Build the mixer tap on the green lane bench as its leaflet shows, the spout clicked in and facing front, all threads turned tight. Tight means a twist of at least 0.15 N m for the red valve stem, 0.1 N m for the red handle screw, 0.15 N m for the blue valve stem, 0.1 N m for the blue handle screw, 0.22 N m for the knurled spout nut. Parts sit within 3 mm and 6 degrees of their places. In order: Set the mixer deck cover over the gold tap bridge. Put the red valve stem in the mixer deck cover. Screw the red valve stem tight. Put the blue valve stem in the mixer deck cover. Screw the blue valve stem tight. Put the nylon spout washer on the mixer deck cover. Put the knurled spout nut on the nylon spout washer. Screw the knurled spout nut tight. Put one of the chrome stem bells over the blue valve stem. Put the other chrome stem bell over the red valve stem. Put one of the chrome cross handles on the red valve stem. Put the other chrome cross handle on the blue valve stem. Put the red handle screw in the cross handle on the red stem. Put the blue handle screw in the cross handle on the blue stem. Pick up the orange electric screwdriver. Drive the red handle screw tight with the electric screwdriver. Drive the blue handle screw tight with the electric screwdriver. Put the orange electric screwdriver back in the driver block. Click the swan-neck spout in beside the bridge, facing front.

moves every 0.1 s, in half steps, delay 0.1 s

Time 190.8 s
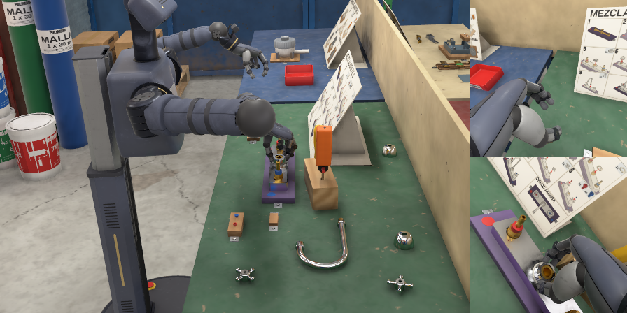C526 R520693647500600501597500526031t515524624i524569625m506570625r490543556l478542551e502624559 L509666776525587457414500449038t515479624i523426625m506427626r490459566l479461560e397644791

R501500501497602500500e544508604
R500500500499600501500e531490606
R500500500499600501500e518454607
R500500500497600500500e507438605
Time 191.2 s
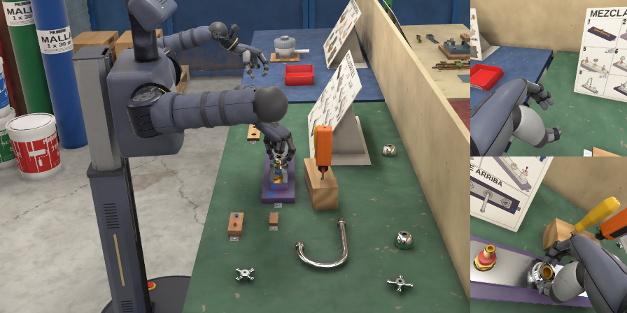C526 R520693647500600501589500454031t515524624i524569625m506570625r490543556l478542551e511624579 L509666776525587457414500449038t515479624i523426625m506427626r490459566l479461560e397644791

R500500500497594500500e504468579
R500500500499574501500
R500500500500556503500e502500530
R500500500500548503500e498484528
